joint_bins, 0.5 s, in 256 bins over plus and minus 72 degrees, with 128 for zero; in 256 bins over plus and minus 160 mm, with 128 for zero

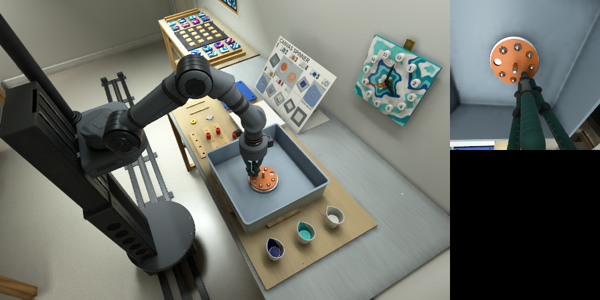R joints 61 -42 51 97 -9 37 9, 513 -265 884, 0 0 -100, -61 -79 0, 15. Torso joints 827. Base. Camera 228 -768 1737, 21 60 -77, 90 -43 -9

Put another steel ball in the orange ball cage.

128 128 131 127 129 126 128 18 128 128 128 128
